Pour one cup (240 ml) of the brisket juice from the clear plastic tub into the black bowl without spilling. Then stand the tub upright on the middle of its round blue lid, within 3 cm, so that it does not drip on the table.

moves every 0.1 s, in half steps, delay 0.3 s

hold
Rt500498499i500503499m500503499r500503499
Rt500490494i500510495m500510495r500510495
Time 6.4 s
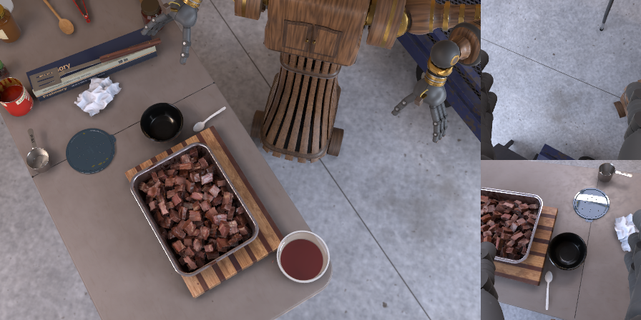C569 R433887495448566446429502570126t500425645i523574647m500574647r477574647e434859607 L619907437485587452427523564126t500576645i523426647m500426647r477426647e695882512

Rt500481487i500520489m500520489r500520489
Rt500476482i500524484m500524484r500524484
Rt500480484i500520486m500520486r500520486
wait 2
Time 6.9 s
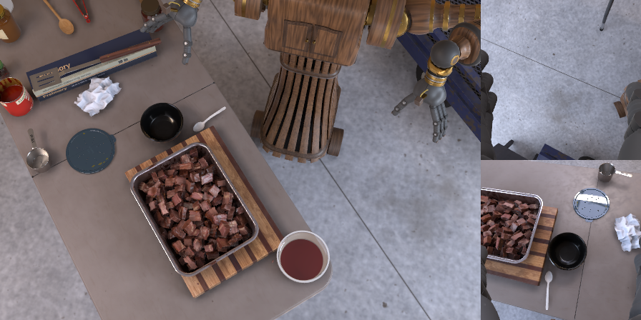C569 R433887495448566446429502570126t500414639i523587640m500587640r477587640e434859607 L619907437485587452427523564126t500576645i523426647m500426647r477426647e695882512

hold
hold
R500494500e500494500 L500494500e500494500
R500480500e500482500 L500480500e500482500
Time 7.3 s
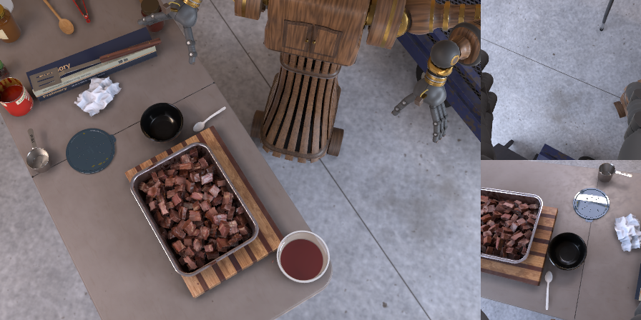C569 R433887495448566446429502570126t500398626i523602629m500602629r477602629e434859607 L619907437485587452427523564126t500576645i523426647m500426647r477426647e695882512

R500464500e501466502 L500464500e500462503
R501454502e508450504 L500454500e496436514
R501448502e518442506 L498448501e491418525
R501452502e511450504 L500452503e494434515
R500458500e500460500 L501458502e500456503
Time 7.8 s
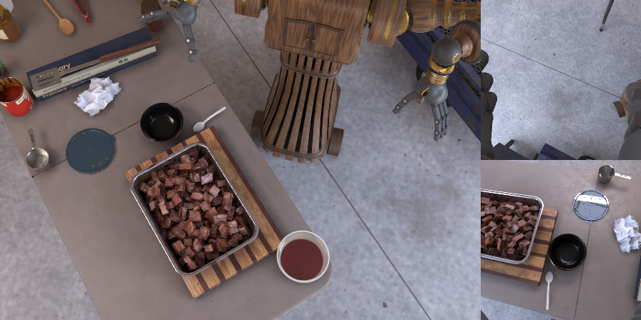C569 R433883495448566446429502570126t500398625i523602629m500602629r477602629e434854607 L619903437485587452427523564126t500576645i523426647m500426647r477426647e695878512

R502468499e486472496 L499466498e506486485
R500482497e477490490 L499482498e509518470
hold
hold
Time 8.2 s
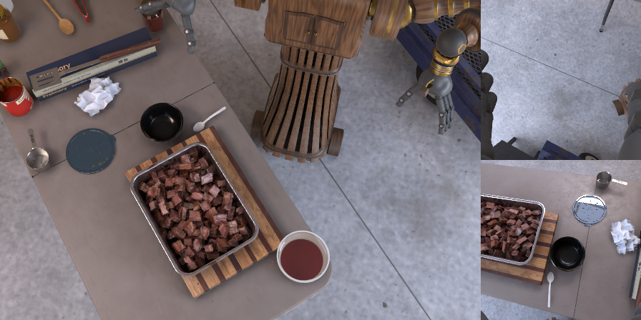C569 R433872496448566446429502570126t500398625i523602629m500602629r477602629e437843608 L619892437486587452427523564126t500576645i523426647m500426647r477426647e694863515

hold
hold
hold
R500500500
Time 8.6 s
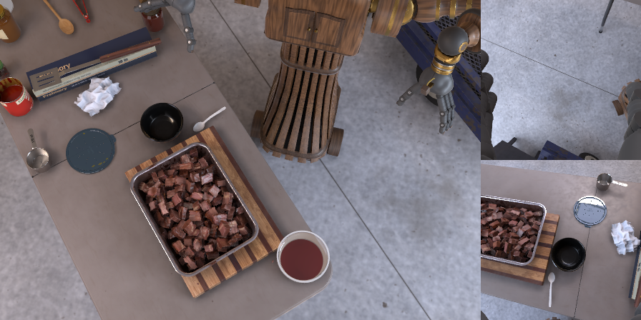C569 R433871495448566446429502570126t500398625i523602629m500602629r477602629e434842607 L619890437485587452427523564126t500576645i523426647m500426647r477426647e695866511

R502502496
R506504495499498496500
R511506494499494493500
R511508491500494490500
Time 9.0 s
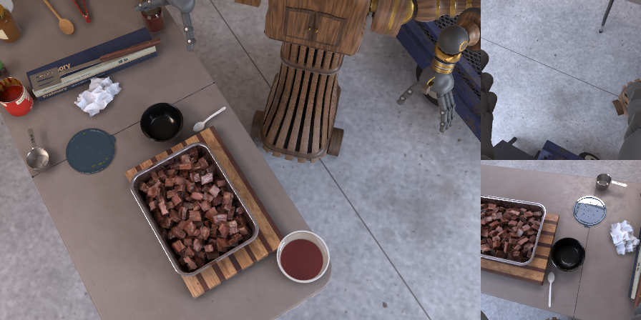C569 R433870495448566446429502570126t500398625i523602629m500602629r477602629e434842607 L619890437485587452427523564126t500576645i523426647m500426647r477426647e695865511

R514512489500492487500
R519514485500490487500
R522514483500490484500
R528516480499488480500
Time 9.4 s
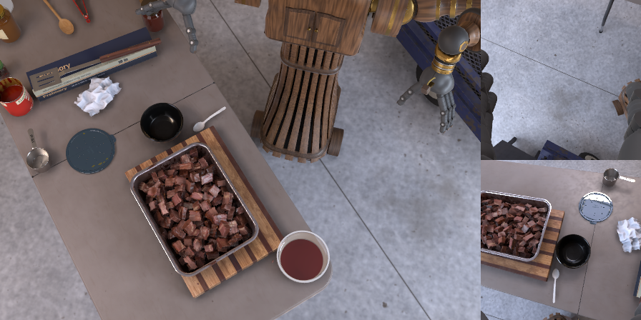C569 R435872494453568444427505568126t500398625i523602629m500602629r477602629e432843606 L619890437485587452427523564126t500576645i523426647m500426647r477426647e695866511

R533516481498486478500
R535516480499486476500
R538516477497484474500
R544514475498484471500
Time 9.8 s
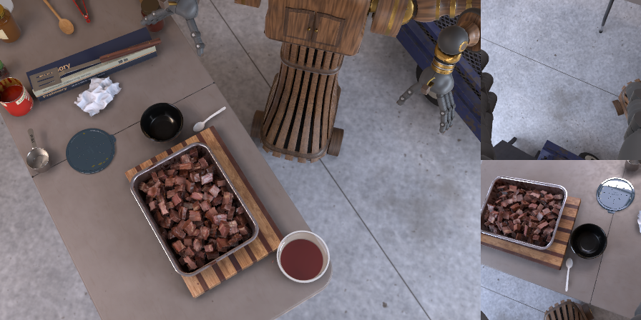C569 R440875490466573441423515562126t500398625i523602629m500602629r477602629e428846603 L619890437485587452427523564126t500576645i523426647m500426647r477426647e695866511

R549512474498482468500
R553508476497482467500
R555504476494482464500
R554498478495482461500
